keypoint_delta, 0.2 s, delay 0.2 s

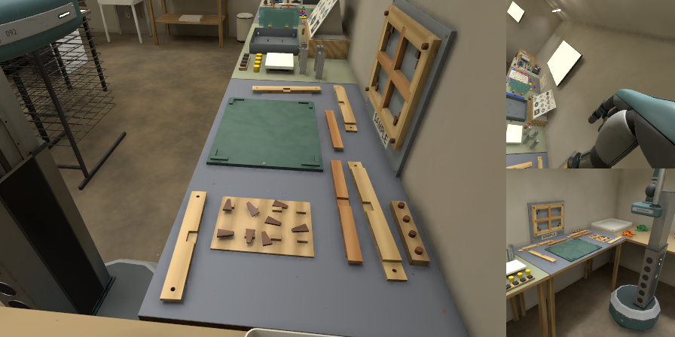R -192 -417 877, 26 91 34, 64 -42 64, 39, tips 15 9 125, 15 82 125, 6 44 74. Base. Camera 1366, 1 62 79, 100 -1 0

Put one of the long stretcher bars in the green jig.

R579580470507498491510508469t500508500i500491499m500500499
